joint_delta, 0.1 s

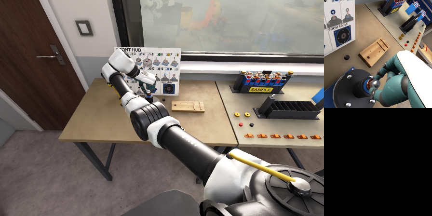R joints 64 -10 34 -41 -109 102, 614 -240 170, 0 0 -100, -22 -97 0, 7, tips 15 31 124, 16 61 126, 6 44 65, -10 42 58, -22 41 53. Torso joints 400. Base. Head -27 46. Camera 70 -40 653, 61 -31 -73, -45 -89 0

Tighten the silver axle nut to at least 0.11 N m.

R500500502501500498502t500498500i500502500m500500500r500500500l500500500 B500500500
